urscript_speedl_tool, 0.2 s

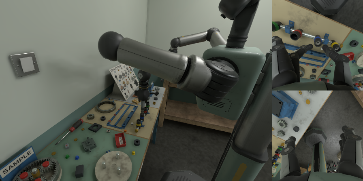R 309 378 1098, 1 100 1, 92 -1 38, 126, tips 0 -75 145, 23 74 147, 0 74 147, -23 74 147. L 54 454 696, 1 100 -3, -6 -3 -100, 26, tips 0 23 145, 23 -98 133, 0 -21 147, -23 -102 129. Base. Camera 553, 1 42 91, 100 -3 0

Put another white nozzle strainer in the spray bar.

speedl(in_tool([-0.001, -0.001, -0.001, 0.00, 0.00, 0.00]), a=5) # right
rq_move(0) # right
set_thumb([0.000, 0.000, 0.000]) # right
set_index([0.000, 0.000, 0.000]) # right
set_middle([0.000, 0.000, 0.000]) # right
set_ring([0.000, 0.000, 0.000]) # right
speedl(in_tool([-0.041, -0.060, -0.053, 0.00, 0.00, 0.00]), a=5) # left
rq_move(201) # left
set_thumb([0.000, 0.000, 0.000]) # left
set_index([0.000, 0.006, 0.006]) # left
set_middle([0.000, 0.000, 0.000]) # left
set_ring([0.000, 0.000, 0.000]) # left
set_base([0.000, 0.000, 0.00])
